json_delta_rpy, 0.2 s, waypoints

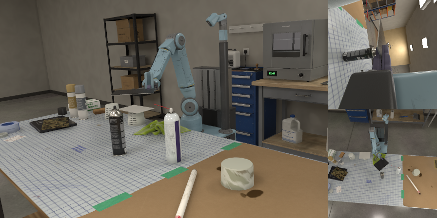R 501 154 272, 68 73 1, -1 0 100, 0. Base. Camera 1426 1334 521, -63 -74 -23, -75 66 -7

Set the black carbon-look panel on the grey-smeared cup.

{"arm": {"position": {"x": -3.9, "y": 54.2, "z": 5.1}, "rotation": {"roll": 0.2, "pitch": 0.0, "yaw": 3.5}}}
